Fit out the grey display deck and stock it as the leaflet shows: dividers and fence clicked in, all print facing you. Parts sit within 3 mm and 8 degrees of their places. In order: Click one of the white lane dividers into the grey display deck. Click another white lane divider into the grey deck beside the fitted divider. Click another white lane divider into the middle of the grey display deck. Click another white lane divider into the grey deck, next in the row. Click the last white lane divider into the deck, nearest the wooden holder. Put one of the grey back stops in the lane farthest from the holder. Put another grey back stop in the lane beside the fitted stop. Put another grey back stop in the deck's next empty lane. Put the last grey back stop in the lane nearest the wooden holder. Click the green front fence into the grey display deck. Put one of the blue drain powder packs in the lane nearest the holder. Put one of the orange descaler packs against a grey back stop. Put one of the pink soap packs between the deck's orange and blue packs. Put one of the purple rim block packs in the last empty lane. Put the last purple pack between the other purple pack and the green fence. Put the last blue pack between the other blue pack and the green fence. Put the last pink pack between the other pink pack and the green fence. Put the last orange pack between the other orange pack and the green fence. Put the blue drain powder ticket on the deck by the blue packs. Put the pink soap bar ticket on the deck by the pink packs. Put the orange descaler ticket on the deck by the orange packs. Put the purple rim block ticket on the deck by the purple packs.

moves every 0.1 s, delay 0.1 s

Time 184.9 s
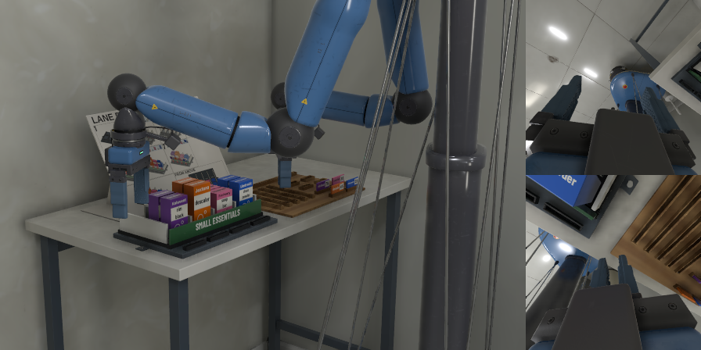C515 R513640765500600501489499599018e588581737 L433619640500600500525500597094e511579640

hold
hold
hold
hold
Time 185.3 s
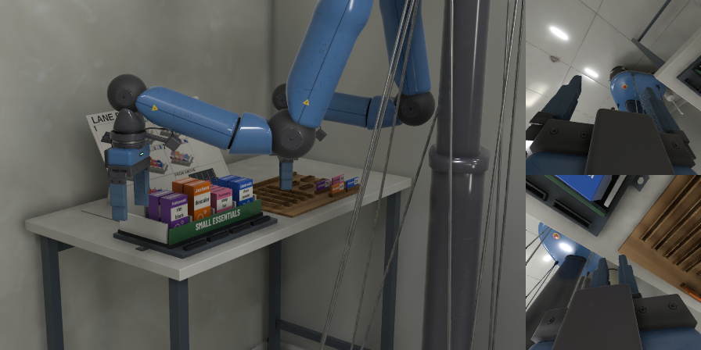C515 R513640764500600500489500599018e588581736 L434619639500600500526500597094e511579639

hold
hold
R506499510500497499500
R513500524499493498500
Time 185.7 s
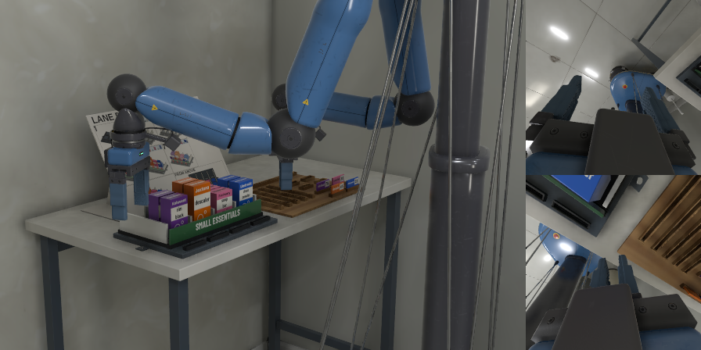C515 R513640764500600500488500599018e588581735 L434619638500600500526500597094e511579639

R520500537498489498500
R526499545497486497500
R530499548497485497500
R532499549498484498500
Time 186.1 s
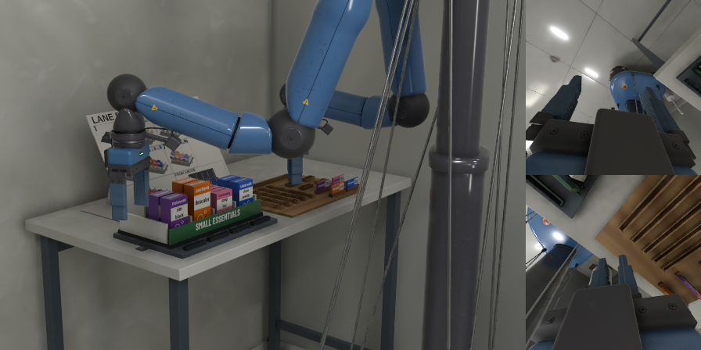C515 R523640782504600497471504596018e581582732 L433619639500600500526500597094e511579639

R534499548499484499500
R535500546500484500500
R538500545501484501500
R540500544502484501500
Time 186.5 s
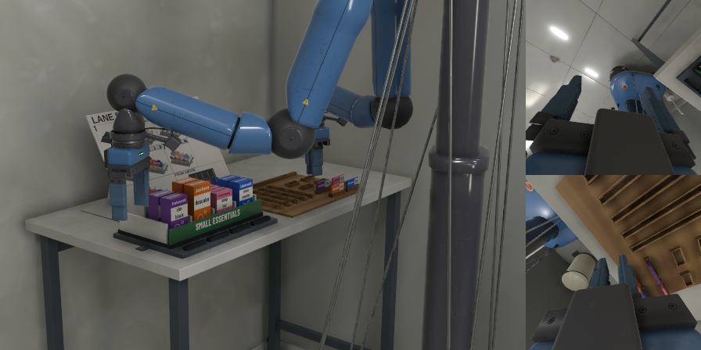C515 R538640803504600495449506586018e572583736 L433619639500600500526500597094e511579639

R541501543503484502500
R540502541503485502500
R536504537502486501500
R530507531502488501500
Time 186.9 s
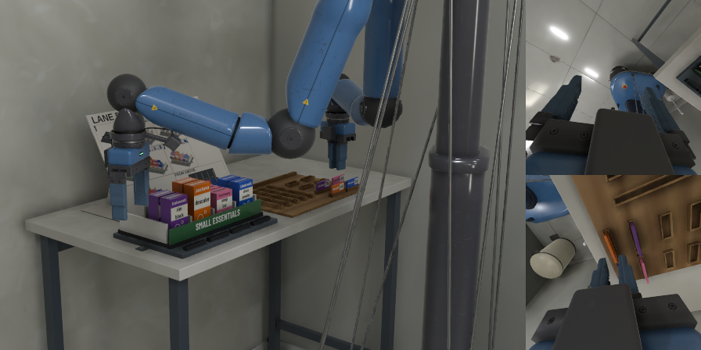C515 R555641821501600499430502571018e568584745 L434619639500600500526500597094e511579639

R522512521501492501500
R513515513501495500500
R506512507
R502508502
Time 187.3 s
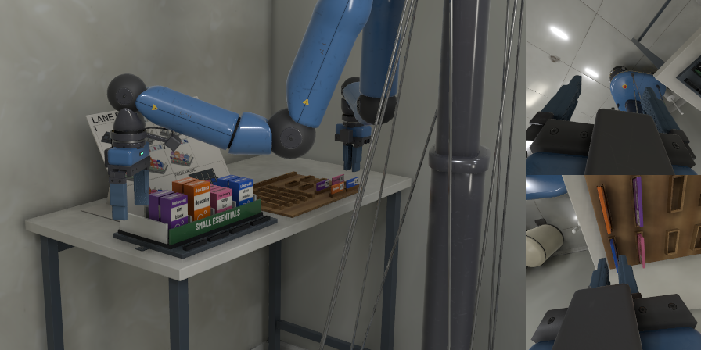C515 R563646830500600500422500563018e568583750 L434619639500600500526500597094e511579639

R500504500
hold
R500500500500499500500
R500500500
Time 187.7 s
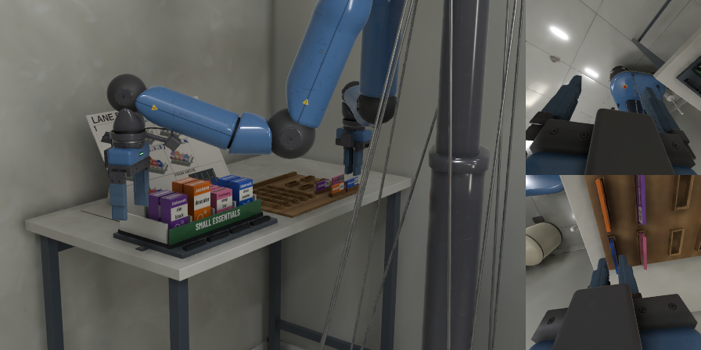C515 R564648830500600500422500563018e568583750 L433619639500600500526500597094e511579639

hold
R500501500
R500508501
R500514501
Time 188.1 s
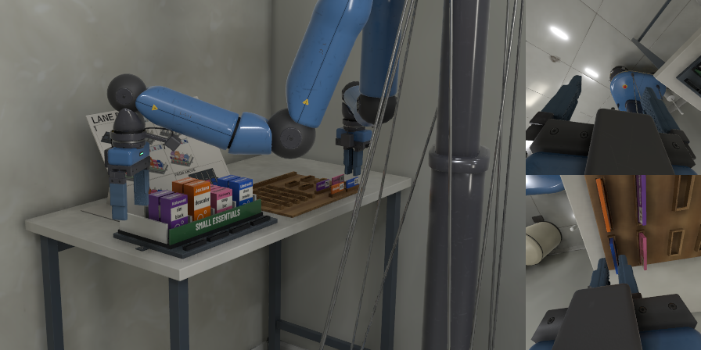C515 R564648830500600500422500562018e568583750 L434619639500600500526500597094e511579639

R500514501
R500511501500500500482
hold
R500501500
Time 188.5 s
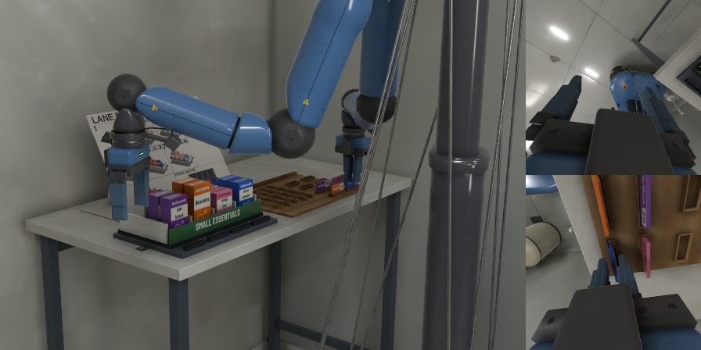C515 R564654830500600500422500562018e568583752 L433619639500600500526500597094e511579639

hold
hold
hold
R500498500
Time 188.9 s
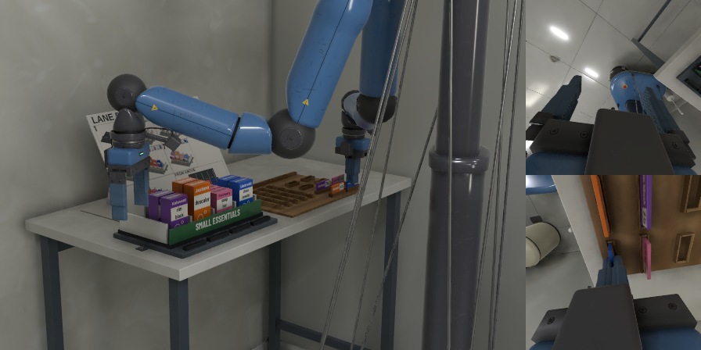C515 R564654830500600500422500562004e568583752 L433619639500600500526500597094e511579639

R500489499
R499479499
R496473496
R491471491499500500500
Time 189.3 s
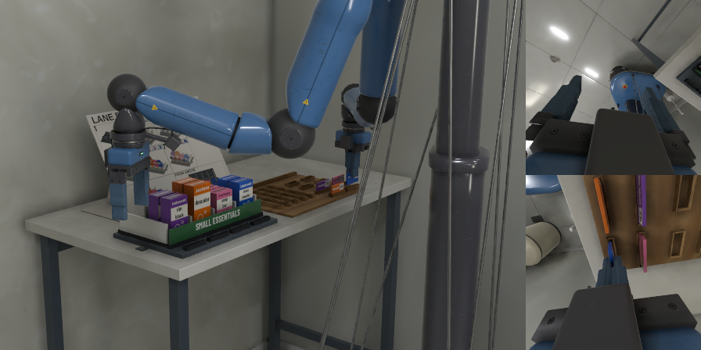C515 R563648830500600500422500562004e568583751 L433619639500600500526500597094e511579639

R483473483498500500500
R475476475497500500500
R467481466497500499500
R461488459498499498500
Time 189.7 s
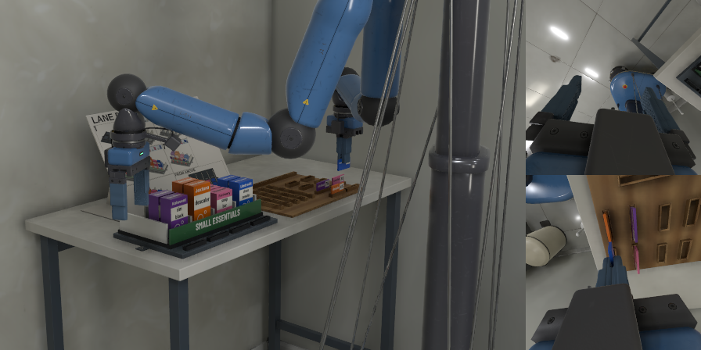C515 R552636819501600497422503562004e569584743 L434619639500600500526500597094e511579639

R459493455
R459497454498500499500
R460500454
R461501453
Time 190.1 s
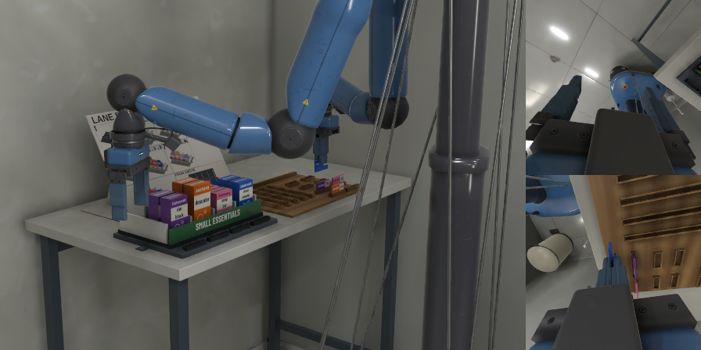C515 R536633801504600496421505562004e573583735 L433619639500600500526500597094e511579639

R462502452500500501500
R462503452501500501500
R463504451501501502500
R463505451501501503500
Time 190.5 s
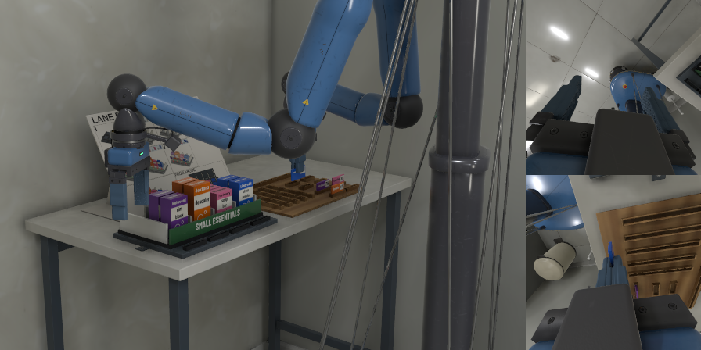C515 R520634780504600498421504562004e581582733 L434619639500600500526500597094e511579639

R464506450501500503500
R465508450501500503500
R468511454501501503500
R472513460500501503500
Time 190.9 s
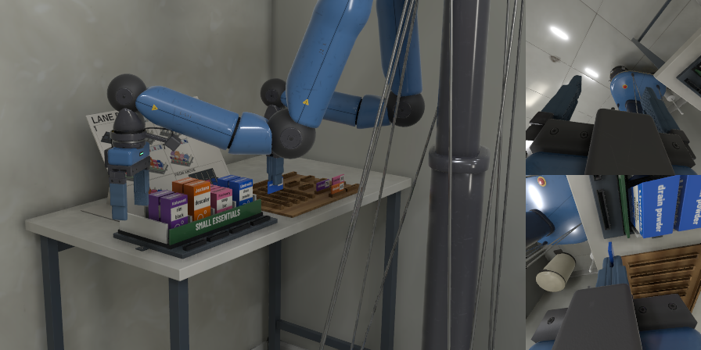C515 R505637758500600501422499562004e583582739 L434619639500600500526500597094e511579639

R480516470500500502500
R487518482
R494516491
R498511497
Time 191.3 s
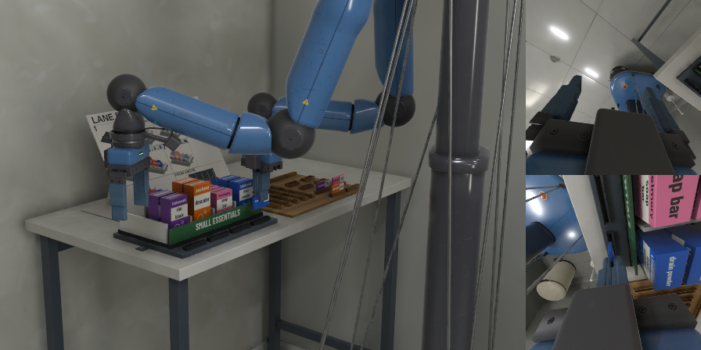C515 R497645747499600502422498563004e578583743 L433619639500600500526500597094e511579639

R500505500500500501500
R500501500
hold
hold
R500505501
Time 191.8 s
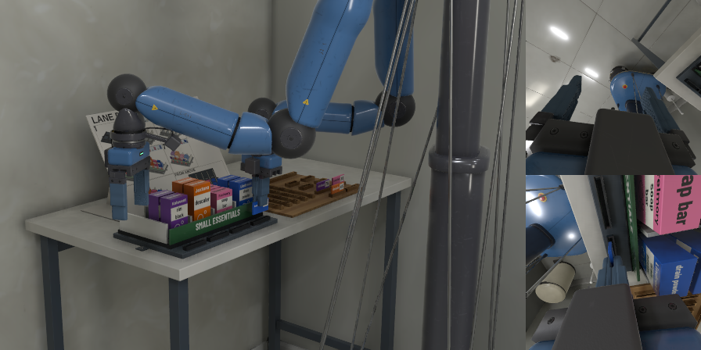C515 R497647747498600502422497563004e578583743 L434619639500600500526500597094e511579639

R500511501
R500514500
R500513500
R500510500
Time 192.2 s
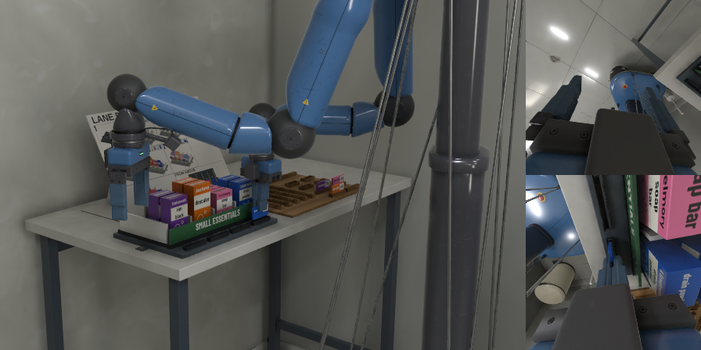C515 R497651747498600502422497563004e577583743 L433619639500600500526500597094e511579639

R500508500
R500508500
hold
hold
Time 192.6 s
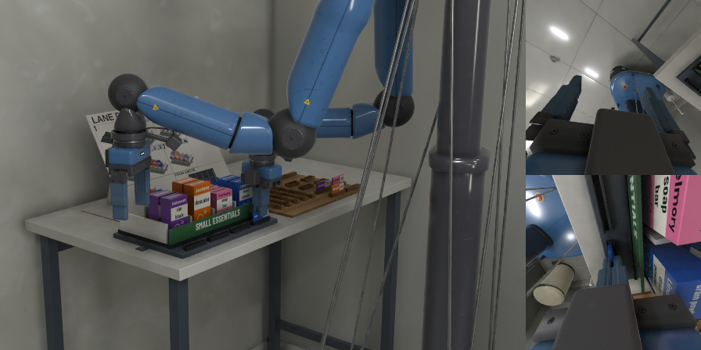C515 R497653747498600502422497563004e577583743 L434619639500600500526500597094e511579639

hold
R500501500500500500514
hold
hold
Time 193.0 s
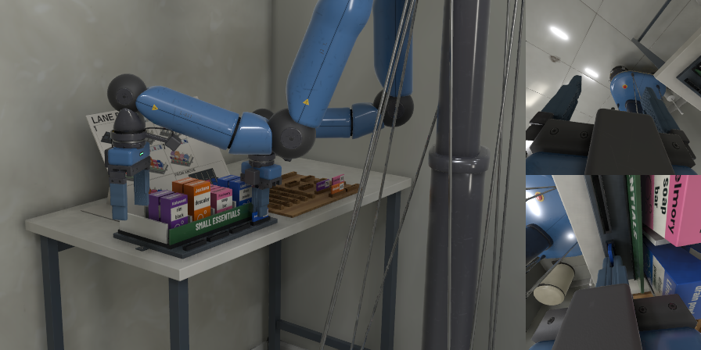C515 R497653747498600502422497563004e577583743 L434619639500600500526500597094e511579639

R500501500
R500498500
R501487500
R501477501
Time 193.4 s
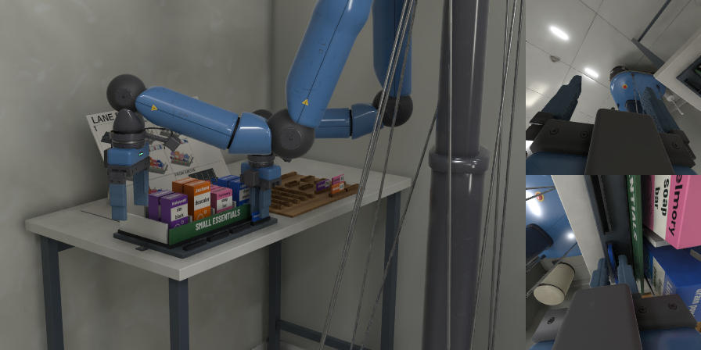C515 R497653747498600502422497562018e577583743 L433619639500600500526500597094e511579639

R503475504
R507476510
R514479521
R521484533500500500500
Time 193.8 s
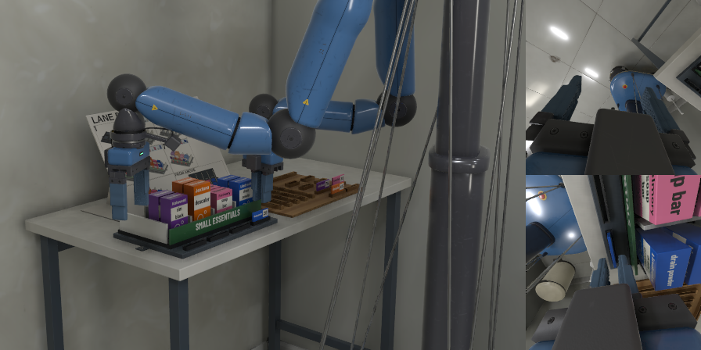C515 R499642750498600502422497562018e581583742 L433619639500600500526500597094e511579639

R527488542
R531492547500500499500
R532496550
R532499551500499499500
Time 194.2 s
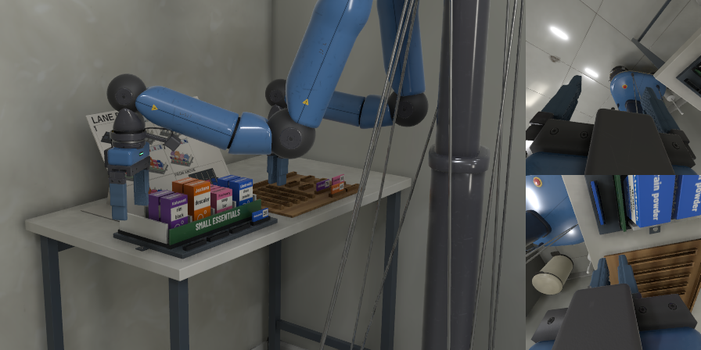C515 R509637767498600501422498563018e585582737 L434619639500600500526500597094e511579639

R531501551
R531502551501500498500
R532503551
R532503552500500499500
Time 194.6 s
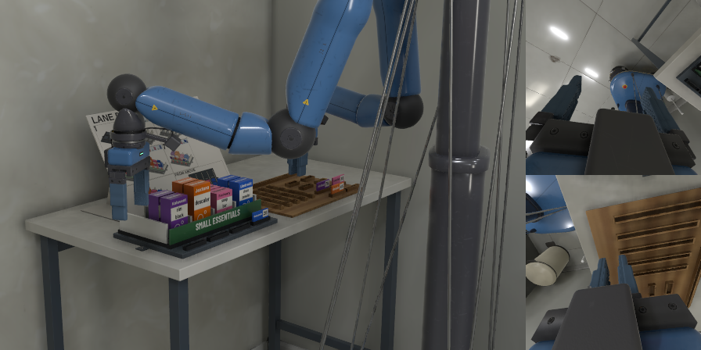C515 R525637792499600500422499562018e577583733 L433619639500600500526500597094e511579639

R532503551
R533504551
R532505551501501499500
R532506551
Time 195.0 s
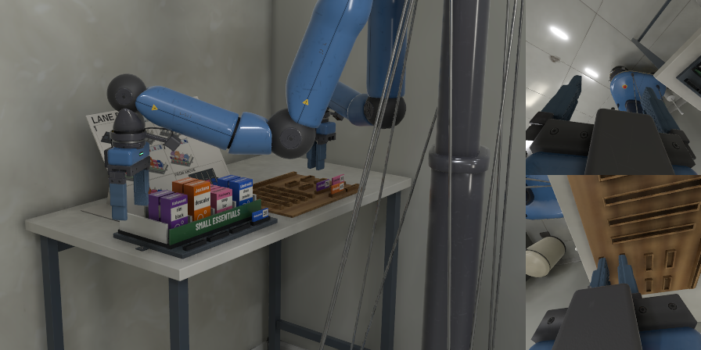C515 R537639812499600499422500562018e570583739 L433619639500600500526500597094e511579639

R531508548
R528510543
R521513533
R513514521
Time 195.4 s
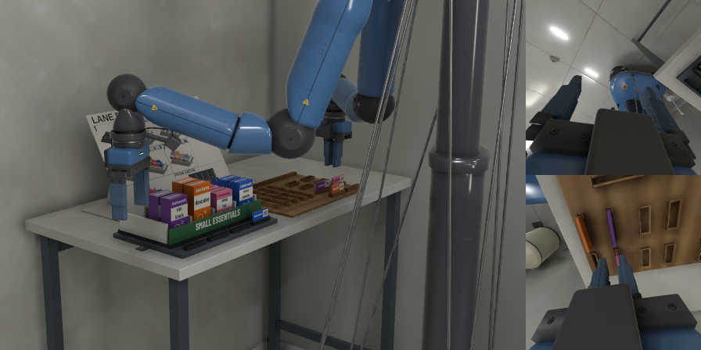C515 R552643834499600500422500563018e566583757 L433619639500600500526500597094e511579639

R506512510
R502509503
R500504501
hold
